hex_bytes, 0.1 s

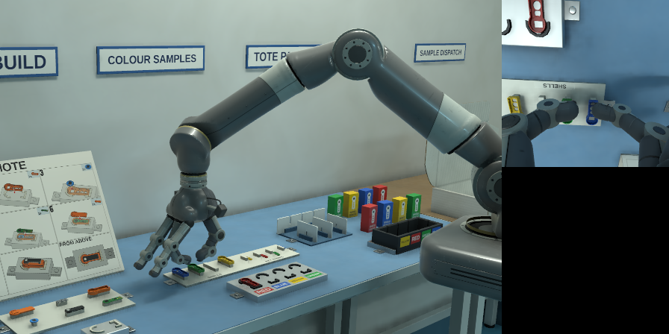R -112 554 1513, 1 100 0, -75 1 -66, 16, tips 0 -21 158, 30 124 157, 0 19 160, -30 124 158. Camera 605, 1 21 98, 100 -3 0

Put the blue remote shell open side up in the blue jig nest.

7A4836831800800800E3E800800800800800800800800800800800800
